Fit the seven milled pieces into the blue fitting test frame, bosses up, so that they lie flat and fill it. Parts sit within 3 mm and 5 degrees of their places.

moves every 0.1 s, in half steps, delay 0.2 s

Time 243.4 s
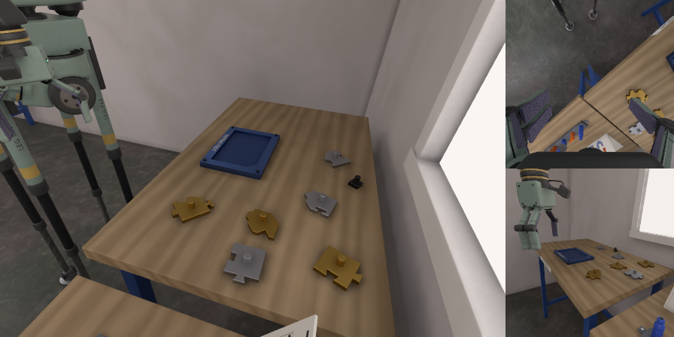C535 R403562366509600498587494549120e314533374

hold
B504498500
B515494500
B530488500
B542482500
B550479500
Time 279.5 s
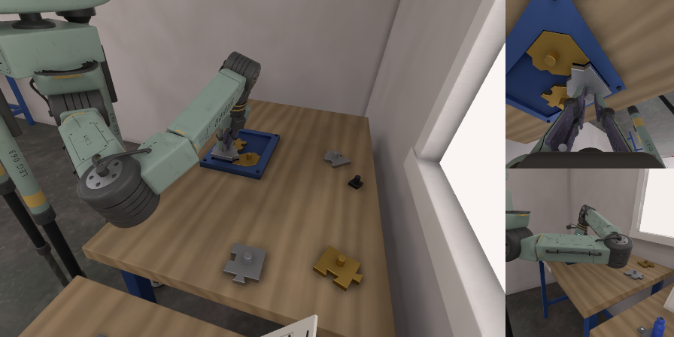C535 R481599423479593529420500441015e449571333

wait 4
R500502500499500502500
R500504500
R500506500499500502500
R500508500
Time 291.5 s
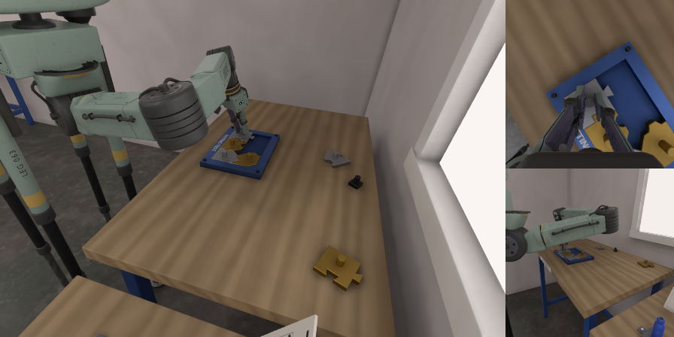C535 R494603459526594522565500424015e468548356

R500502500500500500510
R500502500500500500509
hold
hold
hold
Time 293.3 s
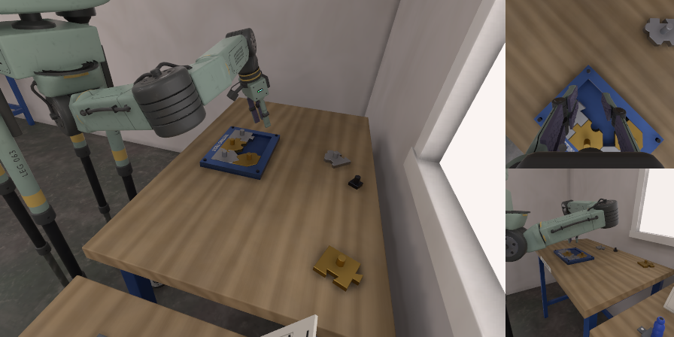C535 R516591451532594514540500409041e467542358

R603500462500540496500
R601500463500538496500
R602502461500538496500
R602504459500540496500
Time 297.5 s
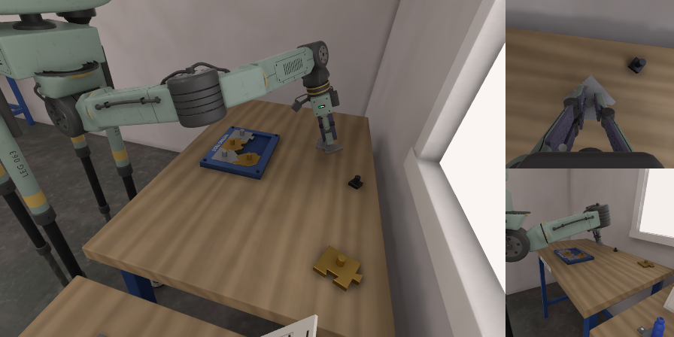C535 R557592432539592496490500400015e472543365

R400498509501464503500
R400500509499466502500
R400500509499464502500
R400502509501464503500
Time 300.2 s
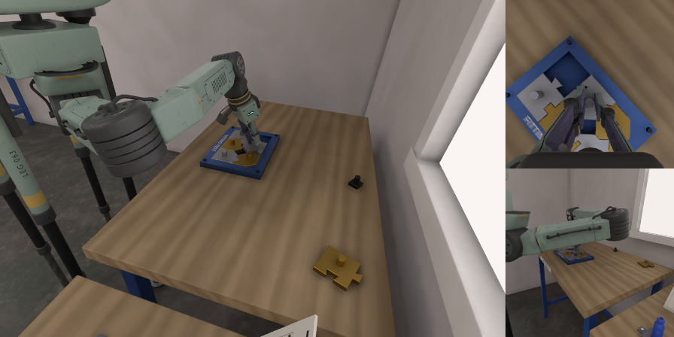C535 R504601436532593521552501415015e454550339

R500508500
R500506500
hold
R500502500
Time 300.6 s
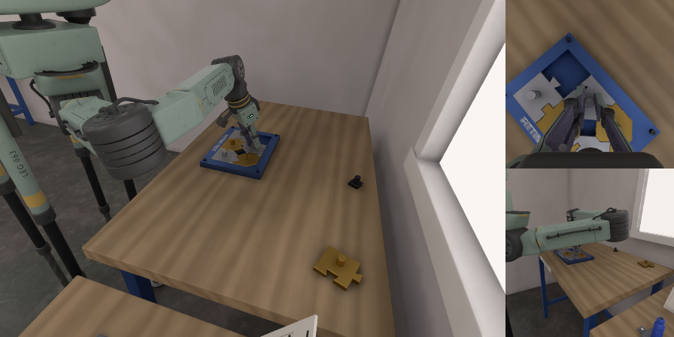C535 R504603436532592521552501415015e454551339

hold
hold
R500502500499500502510
R500502500499500502509
hold
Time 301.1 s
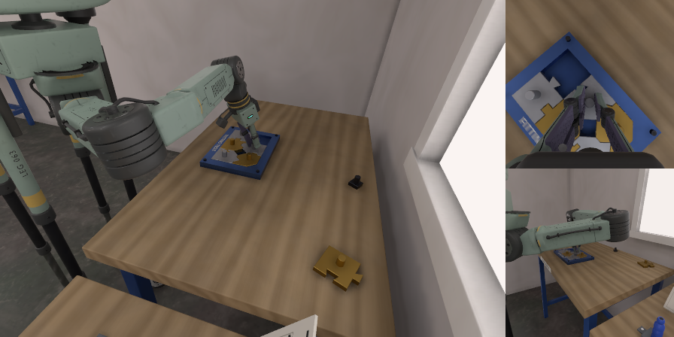C535 R504603436532592521552501415015e454551339

hold
hold
hold
hold
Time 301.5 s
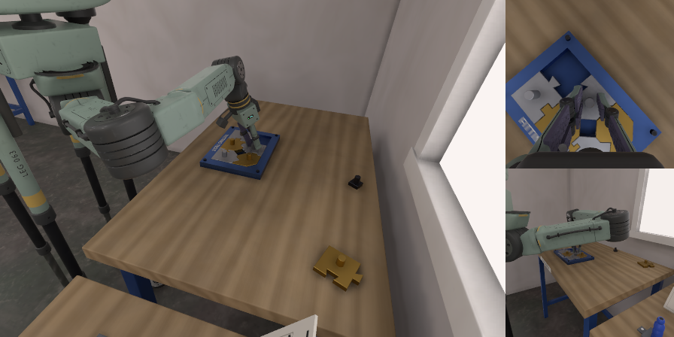C535 R504603436531593520552501415025e454551339

hold
R500492500
R500482500
R501466498
R502454494
R509452478501504498500
R516462457500510500516
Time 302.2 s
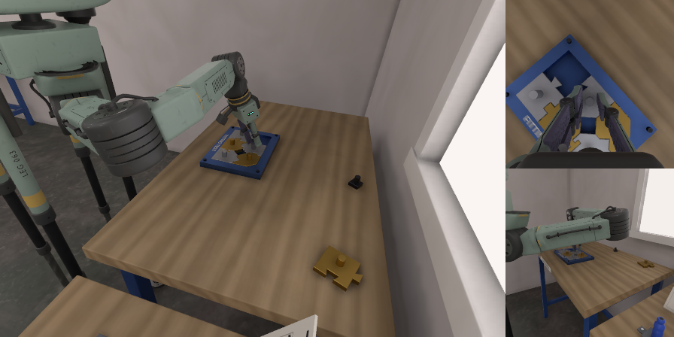C535 R504597436531593520552501415024e453548339

R525476430500516500500
R534488410500520500500
R536498400500522500500
R538500401500522500500
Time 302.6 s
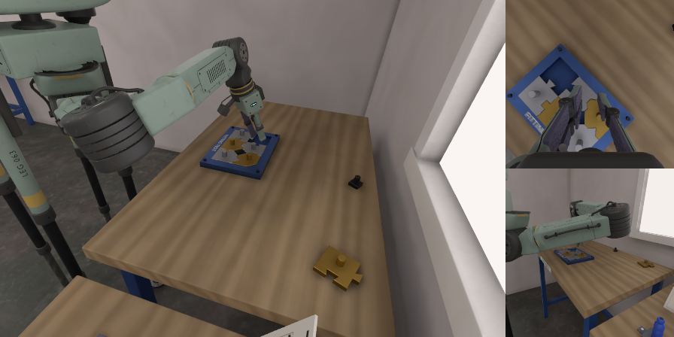C535 R509591425533593518545501411033e446547333

R539500399498522499500
R540500397498522499500
R537500398500522500500
R536500400500522500500
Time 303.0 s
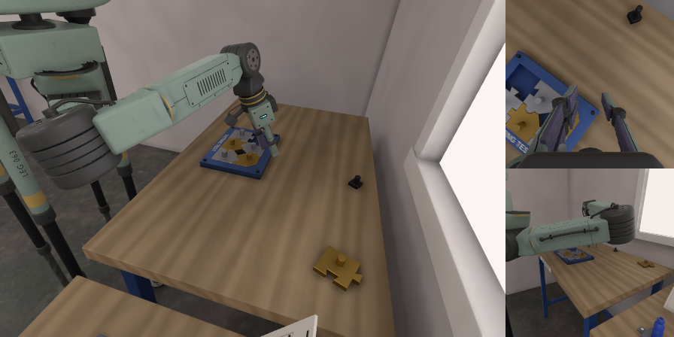C535 R518591401536593511528501404040e437549327

R537500398498522499500
R538500401498522499500
R538500401498522499500
R539500399498522499500
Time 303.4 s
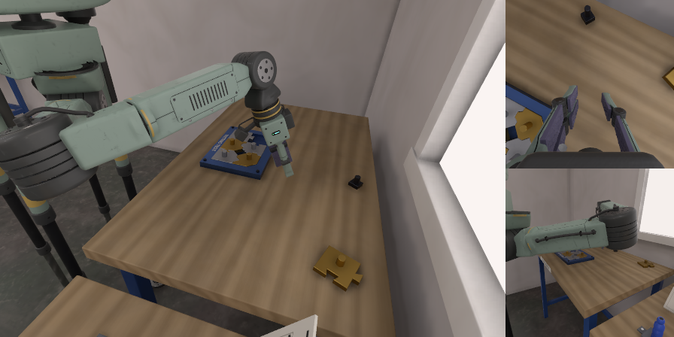C535 R526591380537593506513501401040e431550324

R537500398498522499500
R536500400500522500500
R537502398500524500500
R538506401498522499500
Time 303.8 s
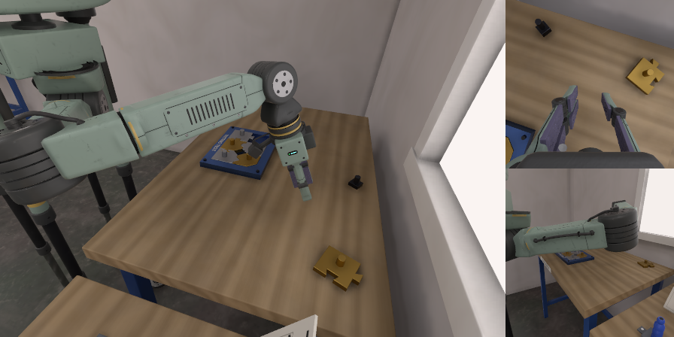C535 R533591361537593500499501400040e430551323

R537510405498520499500
R534514410498520499500
R525516432498516499500
R518514458498510499500
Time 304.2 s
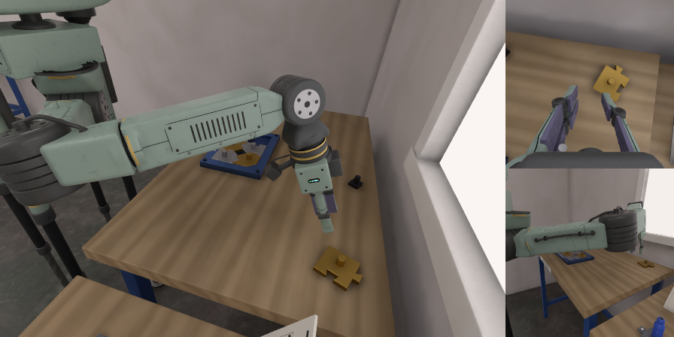C535 R541593340536593494483501401040e433552324

R509510480
R502506494
R500504500
hold
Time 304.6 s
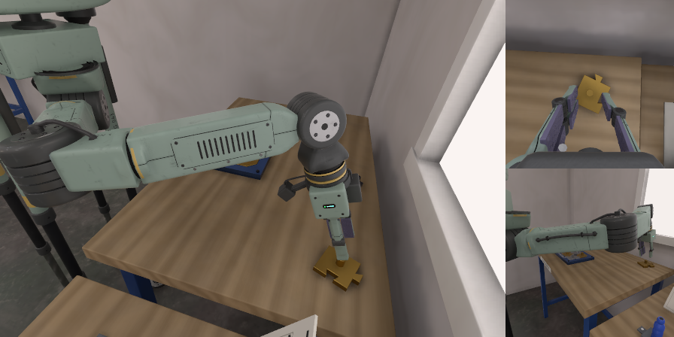C535 R545595332536593492477500403040e434553325

hold
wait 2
R504510500
R509522499
R512534498
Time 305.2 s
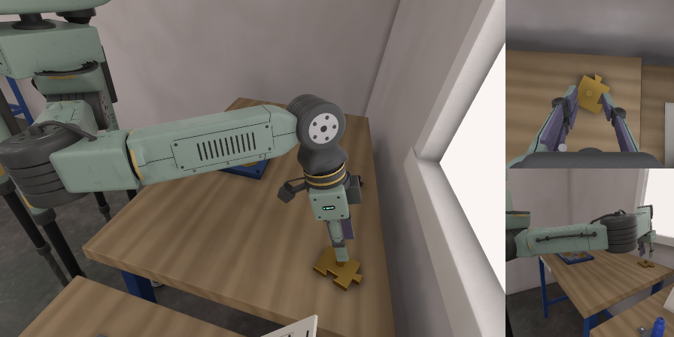C535 R545596332536593491477500403040e434554325

R512536497
R512530498
R509522499500500500490
R505514498
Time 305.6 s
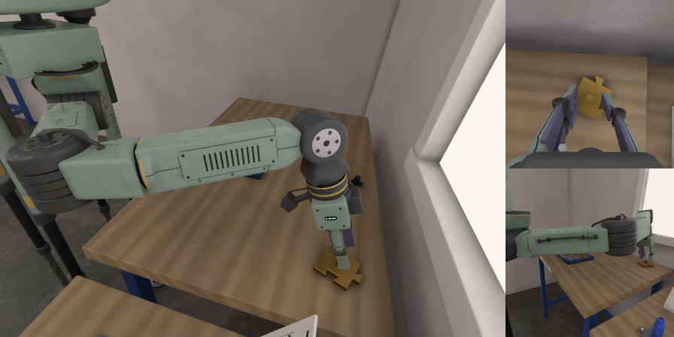C535 R547603331536593491477500403040e436557325

hold
hold
R500500500500500500470
hold
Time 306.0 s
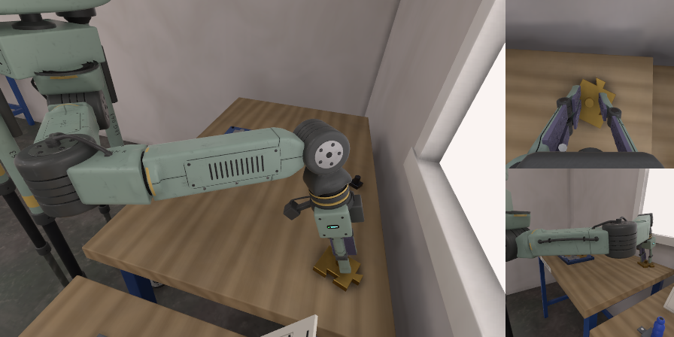C535 R548605331536593492477500403030e437558325

hold
hold
hold
hold
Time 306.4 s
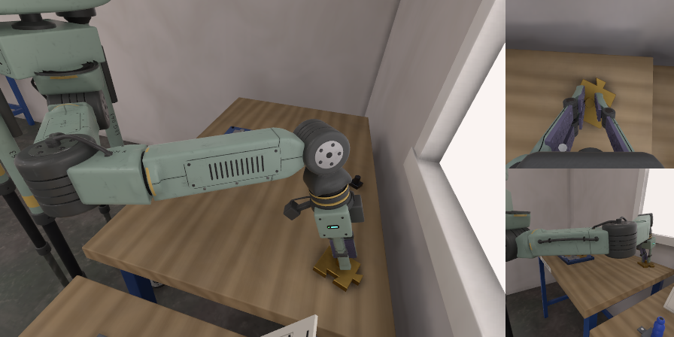C535 R548605331536593492477500403016e437558325

hold
hold
R500492500
R499480502500502500500
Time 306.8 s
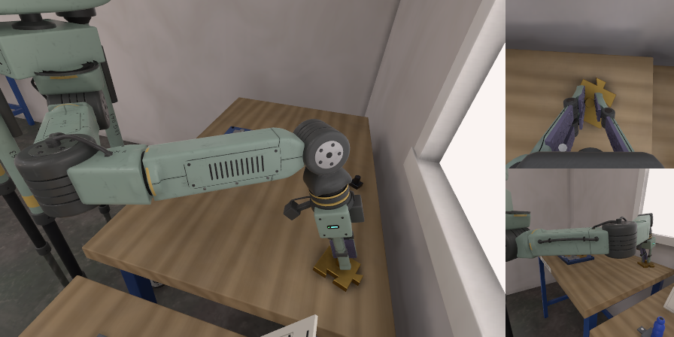C535 R548605331536593492477500403016e437558325

R496460514498504499500
R490444533498508499500e500474504
R481438559500516500500
R476444581501524498500
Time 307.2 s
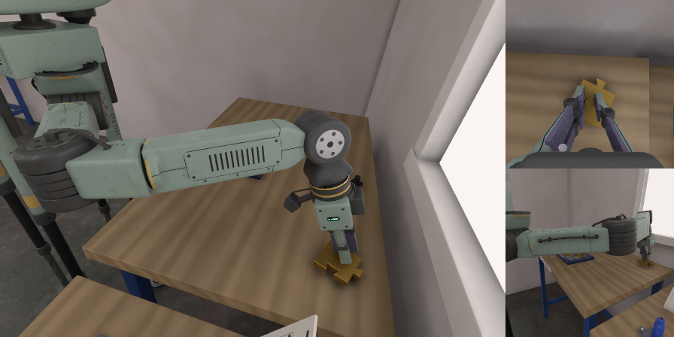C535 R547599334536593490474500404016e437554326

R472462597500526500500
R469480602500528500500
R470492600502528501500
R471496603502528501500
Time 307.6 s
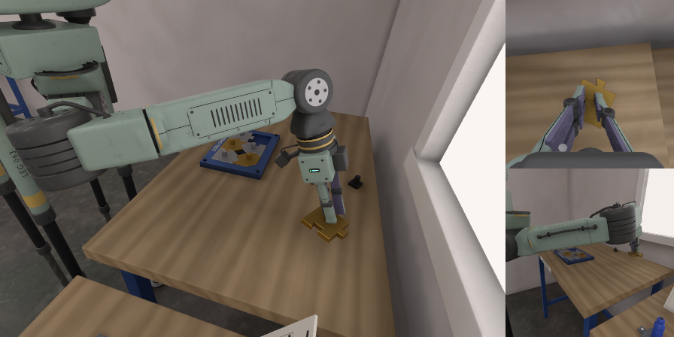C535 R541591353534593483456500410016e438547328

R469496602500528500500
R468496604500528500500
R469496602502528501500
R469498602502528501500
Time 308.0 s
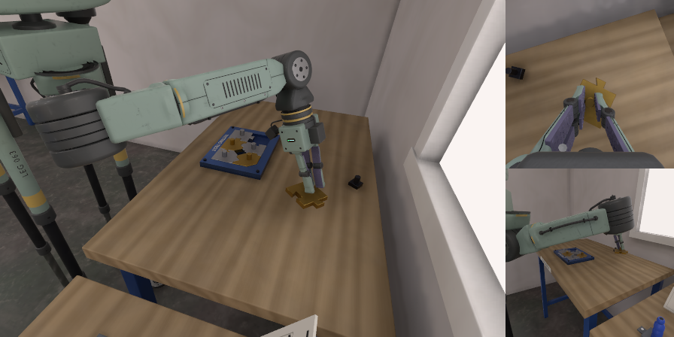C535 R534591377529593476437500423016e444541334

R469498602499528502500e551486548
R469496602500528500500
R469496602500528500500
R470498600500528500500
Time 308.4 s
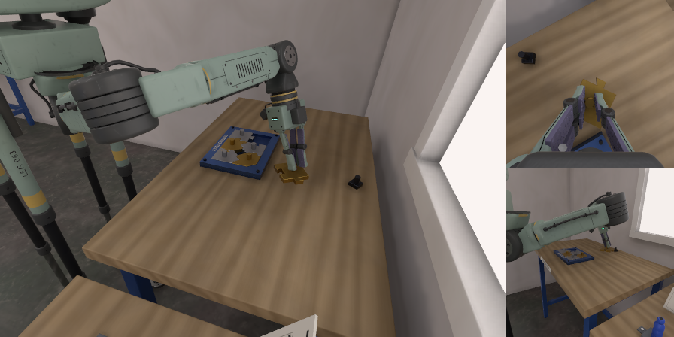C535 R527591399524593471422500438016e455537345

R469498602502530501500
R469496602502530501500
R469496602500528500500
R468496604500528500500
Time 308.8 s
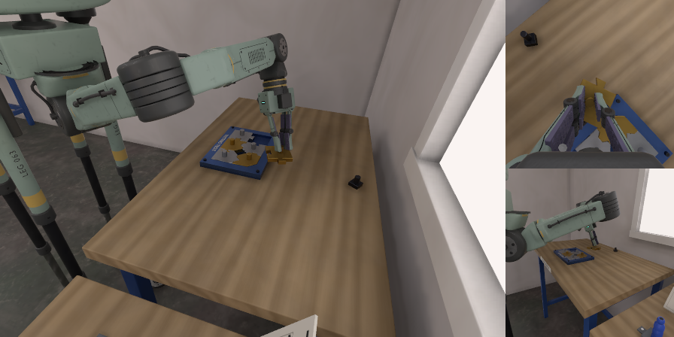C535 R521591420516593467410500456016e465535359

R469498602500528500500
R471498598500526500500
R471504594501526498500
R475510585501522498500
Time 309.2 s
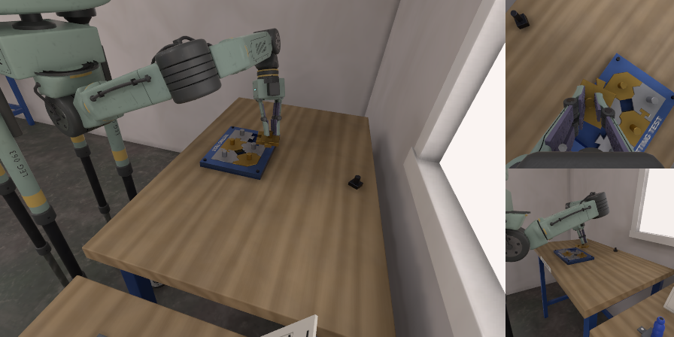C535 R515591439510593464404500472016e474534377

R483520556502516501500
R491526531502508501500
R495524511
R498522504
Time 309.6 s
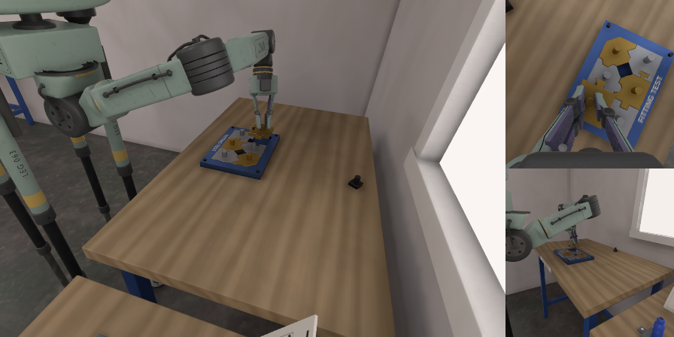C535 R511596452506593463401500485016e477536389

R500514500500500500500
R500508500
hold
hold
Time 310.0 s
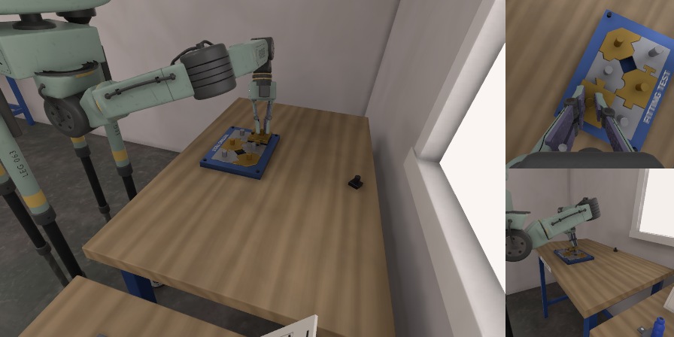C535 R510599452506593463401500485016e478538389

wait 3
R500498500
R500500500499500502500
R500502500
R499504502
R499504502
